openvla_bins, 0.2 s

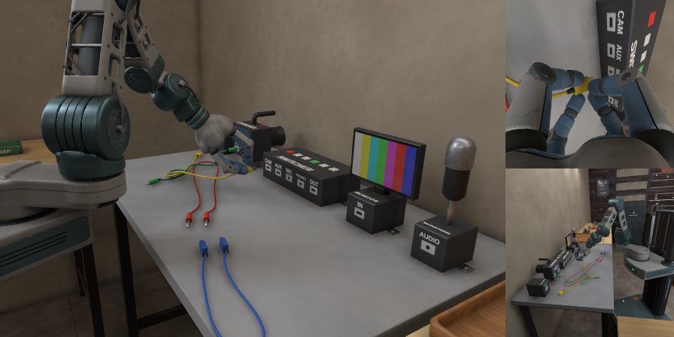R -19 -14 1038, 67 63 40, 70 -34 -63, 15, tips 0 -24 156, 10 0 150, 0 10 150, -23 0 156. Base. Camera 391, 0 -95 -31

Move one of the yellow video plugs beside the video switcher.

136 152 130 128 132 129 0 128 128 128 128 128 128 128 128 128 128 128 128 128 128 128
